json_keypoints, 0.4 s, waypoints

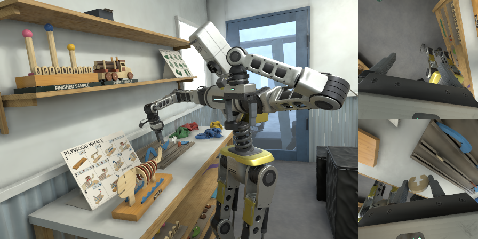R 298 -381 177, -21 0 -98, -3 -100 1, 51. L 248 328 390, 0 0 -100, 0 -100 0, 110. Base. Camera 756 973 553, -40 -90 -18, -91 41 -9
{"right": {"points": [323.0, -380.6, 294.1, 298.9, -345.6, 176.4, 296.5, -416.1, 177.1]}, "left": {"points": [248.2, 328.0, 510.1, 248.2, 263.0, 390.1, 248.2, 393.0, 390.1]}, "base": [0.0, 0.0, 0.000]}

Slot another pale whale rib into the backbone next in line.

{"right": {"points": [392.0, -252.4, 347.1, 356.5, -235.4, 229.8, 381.3, -290.6, 229.9]}, "left": {"points": [248.2, 328.2, 510.1, 248.2, 263.1, 390.2, 248.2, 393.1, 390.0]}}
